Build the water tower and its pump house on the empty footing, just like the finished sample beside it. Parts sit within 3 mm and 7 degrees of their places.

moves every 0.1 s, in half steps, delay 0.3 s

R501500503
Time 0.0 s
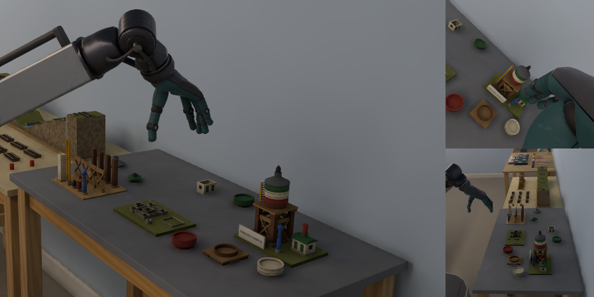C517 R480589581501600500571500571093t515490622i521603619m504605623r487605619l472601598e441552562

hold
Ri501500500r500493502l500498501
Ri502500500m501500500r500464501l501481507
Rm502500500r501442485l504457503
Rm502500500r503440464l509440482
Ri501500500r504463462l509453467
Rr503485473l507476471
Rr501496488l502495487
Rr500499495l502498494
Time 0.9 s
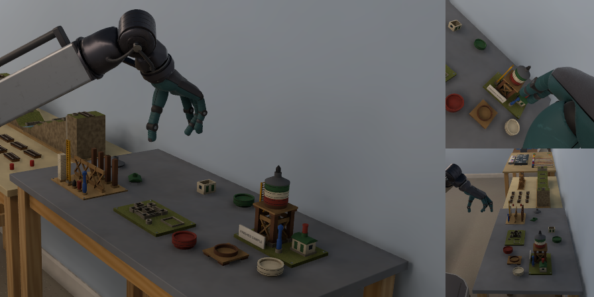C517 R480589581501600500571500571093t515490622i523603619m506605623r490539598l477546595e441552562

R497496510t500504500i500497501m500496500r500499497l501499497
R492488520t500507500i500494502m500493500
R480486546t500510500i500491503m500490500
R466492575500502500500t500511500i500492502m500489500
R457500592t500511500i500491502m500489500
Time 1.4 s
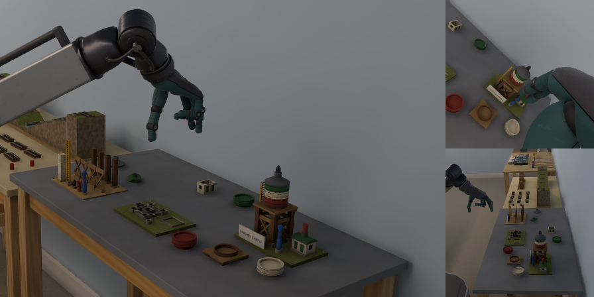C517 R480588582501600500571500571093t515492622i524602620m506603623r491531579l481532571e441551563

R453506599500502500500t500511500i500491501m500489500
R455510600500502500500t500510500i500490501m500489500
R455514600499504502500t500507500i500489500m500489500
R455516600t500506500i500489500m500489500
R453518599502502501500t500505500i500490500m500489500
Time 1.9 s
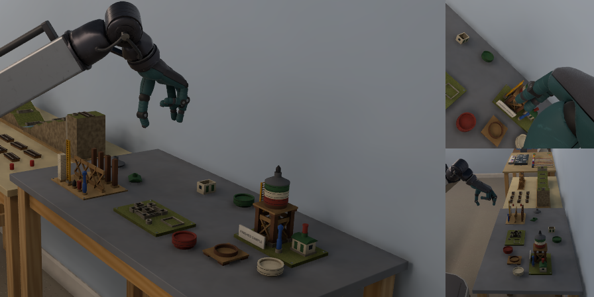C517 R471587600501600499572500570066t515507622i524589623m506588623r491531578l481532571e432551579

R453522599t500506500i500490500m500495500
R453524599502502501500t500507500i500495500m500495500
R456526599500502500500t500507500i500495500m500496500
R456526599500502500500t500507500
R456528597502502501500
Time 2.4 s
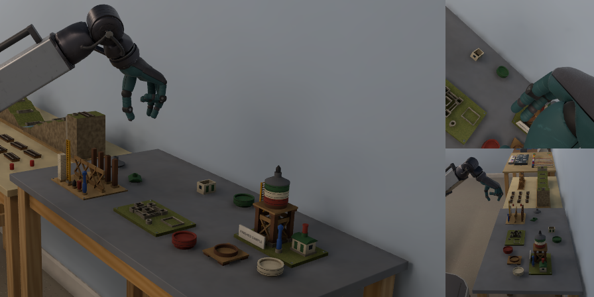C517 R458592626501600499573500568039t515518622i524572623m506571623r491531578l481532571e420556601

R455532596502502501500t500503499i500498499m500498499
R455534596500502500500t500502500i500500499m501500500
R455536596500502500500i500501500m500501500
R457538592502502501500m500501500
R458542593502504501500
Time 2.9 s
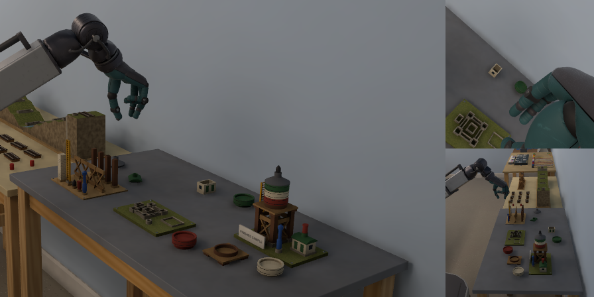C517 R445600655500600499575500566025t515527622i524566623m506567623r491531578l481532571e405564628

R457546591
R459550587
R461554583500502500500
R462562582
R466570575502502501500
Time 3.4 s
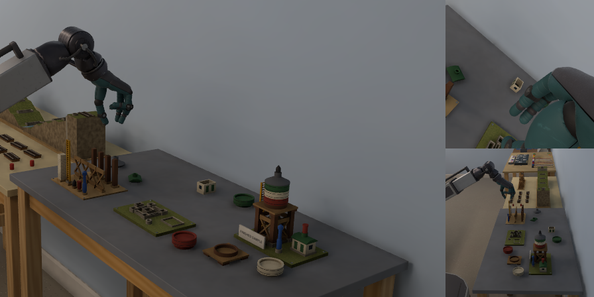C517 R433611679500600499577500564025t515528622i524568623m506568623r491531578l481532571e395575648

R472580562
R481576542
R490562524
R497540510
hold
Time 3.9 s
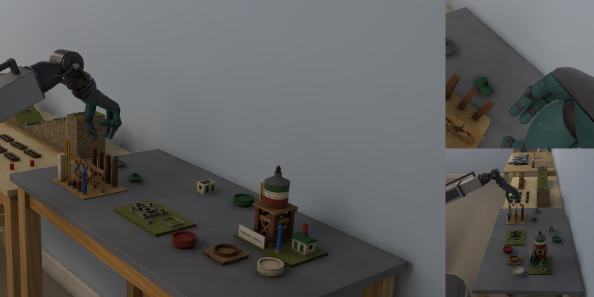C517 R423630699500600500577500563025t515528622i524568623m506568623r491531578l481532571e387590663

R501504498
hold
hold
hold
hold
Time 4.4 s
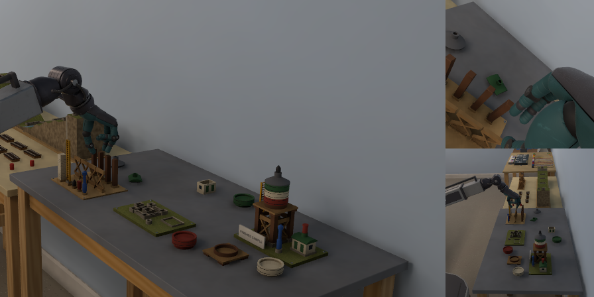C517 R422637701500600500577500563025t515528622i524568623m506568623r491531578l481532571e386595663

R504500500
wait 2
R502502501t500501500
R502516501t500505500i500496500m500497500
R501532503t499506500i500495500m500496500
R500542504t499506500i500495500m500496501
R500544504501502498500t500505499i500495499m500496500
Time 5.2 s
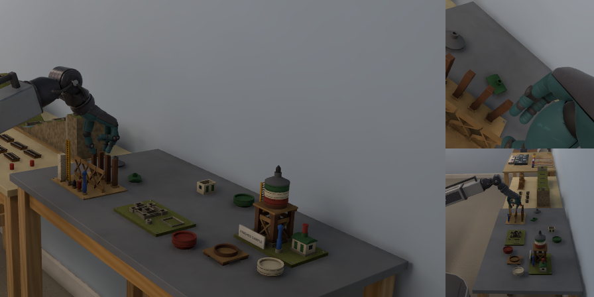C517 R423637701500600500577500563025t516528622i524568623m506568623r491531578l481532571e387595663

R501540503t500504500i500495499m500495500
R500536500500500500500t500504500m500494500
R503528499t500504500i500499500m500495500
R503520499t500504500m500495500
Rt500504500i500499500m500495500
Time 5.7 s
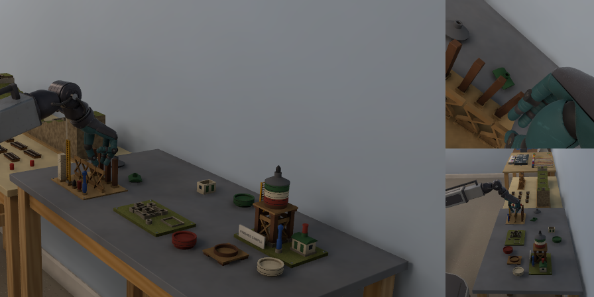C517 R422648702501600500578499563009t515536622i524559622m506560623r491531578l481532571e386605664

R500504500t500499500i500496499m500499500
Ri500495499m500500499
Rt500500499i500496499
Rt500503499i500501500m500498499
Rt501508498i499499500m500496499r500500498l501500499
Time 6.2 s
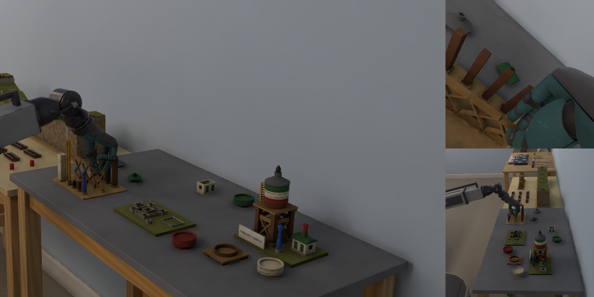C517 R422651702501600500578499563003t515538623i524557622m506556624r491531578l481532571e386607664

Rt501512496i499497499m500494498r500499496l502499496
Rt501510496i499496499r500499496
Ri499495499r500499496l502499496
Rm499494498r500499496l502499496
Rr500499496l501499496
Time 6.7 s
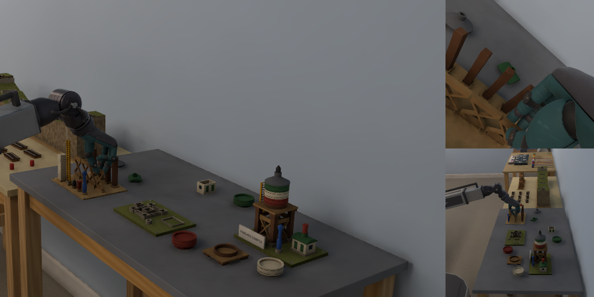C517 R422651702501600500578499563001t515540622i524556621m507555623r491531576l482532568e386607664

Ri499497499r500499496l501499496
Rr500499496l501500496
Rr500499496
Rr500499496l501500498
Rr500499496l500500498
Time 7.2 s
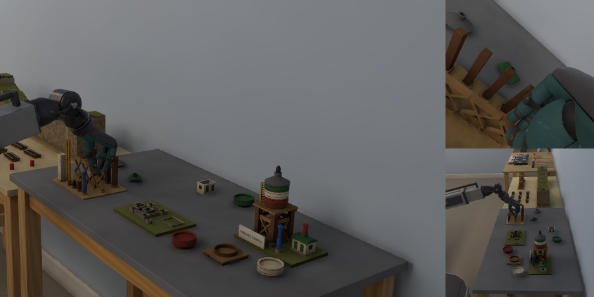C517 R422651702501600500578499563001t515539622i523555621m506555623r492529571l483530562e386607664

hold
R503498499
R503486499m500495497r500501498l500501499
R503472499500502500500
R512462490500514500500
R521462482500526500500i500497499r500501497
R528468476500534500500
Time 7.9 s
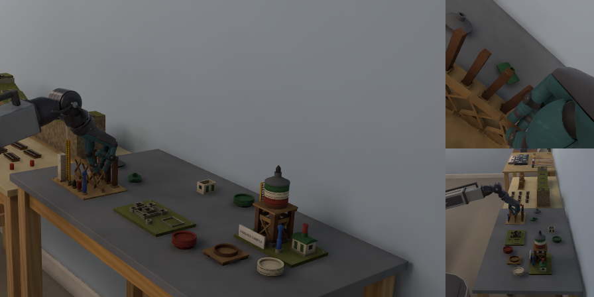C517 R423649702501600500578499563001t515539622i523555621m507555623r492528566l483531557e386605664

R529480475498538499500
R530486473498538499500
R530490473500538500500
R528492472500538500500
R527494474498536499500
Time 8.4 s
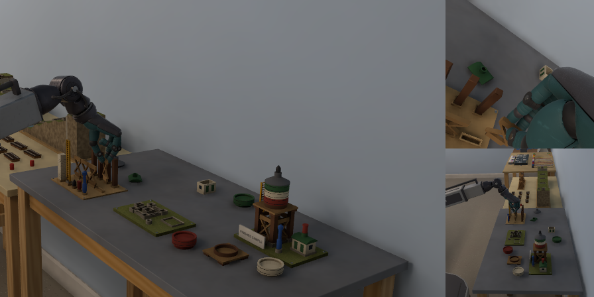C517 R428641696501600500592499540001t515539622i524555621m507555623r492529564l483531556e387598664

R529496475497536501500
R530496473499538502500
R530498473500538500500
R530498473498538499500
R529500475498536499500
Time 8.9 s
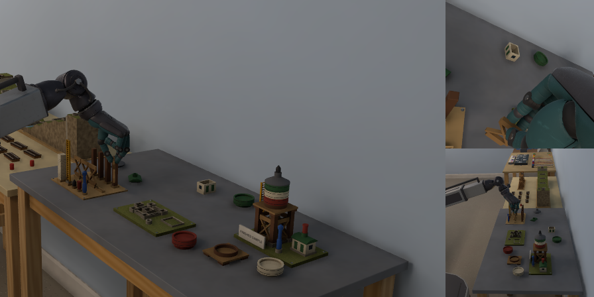C517 R436639689500600500600500507001t515539622i524555621m507555623r492529564l483531556e391597667

R529500475500538500500
R527502474500538500500
R529502475497536501500
R530502473497536501500t501509497i499498499m499494497
R530504473500538500500
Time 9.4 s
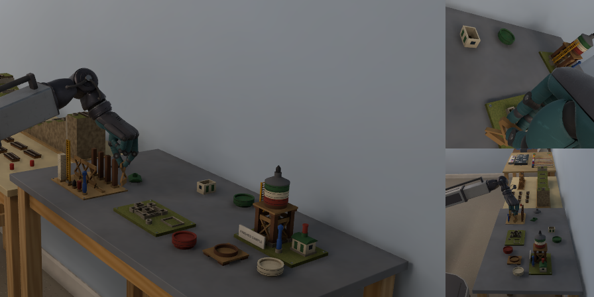C517 R443639682500600500596500472001t515539622i524555621m507555623r492529564l483531556e398596669

R528506472500538500500
R527508474500536500500
R529510475498536499500
R528514476497534501500
R524518481499530502500
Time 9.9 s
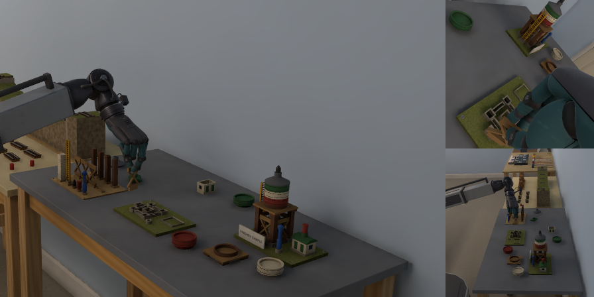C517 R450640675500600500583500444001t515539622i523555621m506554622r492529564l483531556e406597671

R516520486500522500500
R509514491
hold
hold
hold
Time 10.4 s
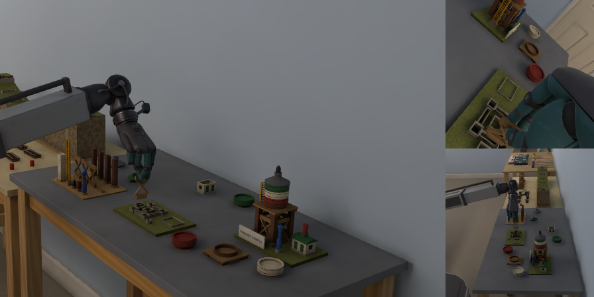C517 R456644669500600500563500422001t515539622i523556621m506554622r492529564l483531556e416600673

hold
R503504499504494500500
R505508496507488499500
R503516495507490499500
R501522498
R502520501500498500500
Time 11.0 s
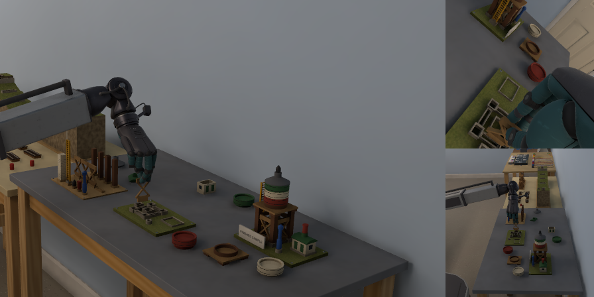C517 R456645669501600502566501425001t515539622i523556621m506554622r492529564l483531556e416601670

R502514501
R500510500
R500510500
hold
hold
